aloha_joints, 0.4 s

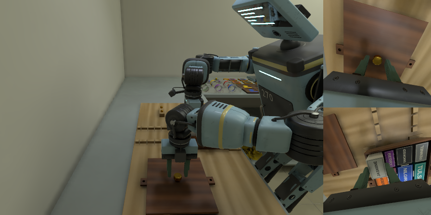R joints 114 0 -90 75 91 -90 -105, 499 66 122, 0 1 -100, -1 -100 -1, 45. L joints 107 43 -91 80 87 -85 -53, 579 292 54, -1 0 -100, -100 1 1, 45. Torso joints 436. Base. Camera 663 809 511, -5 -92 -39, -100 5 2
[1.874, 0.743, -1.581, 1.393, 1.515, -1.479, -0.924, 0.41, 1.995, 0.005, -1.563, 1.304, 1.588, -1.577, -1.833, 0.41, 0.436, 0.000, 0.000, 0.000]

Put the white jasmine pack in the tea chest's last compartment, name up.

[1.874, 0.743, -1.581, 1.394, 1.515, -1.479, -0.923, 0.41, 1.948, 0.005, -1.586, 1.302, 1.548, -1.541, -1.835, 0.38, 0.436, 0.000, 0.000, 0.000]
